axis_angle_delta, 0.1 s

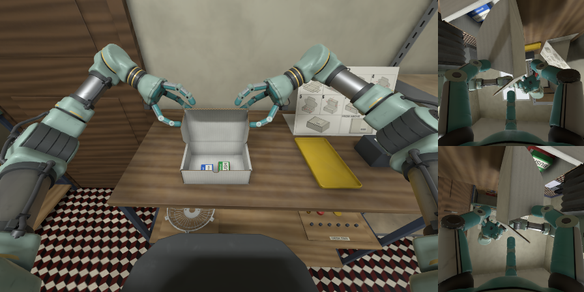R 566 -78 213, -19 82 -55, -95 -1 31, 78, tips 0 -47 147, 41 24 146, -40 23 146. L 567 113 214, -19 -82 -54, 95 -1 -31, 78, tips 0 47 147, 40 -24 147, -40 -23 147. Base. Head 1 42. Camera 111 1 473, 74 1 -67, 1 -100 0

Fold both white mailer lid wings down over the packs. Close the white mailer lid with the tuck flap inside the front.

right position: -0.6 0.8 -0.8; rotation: 0.13 -0.93 0.36 4.2; gripper: 7.8; thumb: 0.0 0.0 0.0; index: -0.1 0.0 0.0; middle: 0.0 0.0 0.0
left position: -0.7 -0.9 -0.8; rotation: -0.10 -0.94 -0.32 4.7; gripper: 7.8; thumb: 0.0 0.0 0.0; index: 0.0 0.0 0.0; middle: 0.0 0.0 0.0
base: 0.0 0.0 0.0
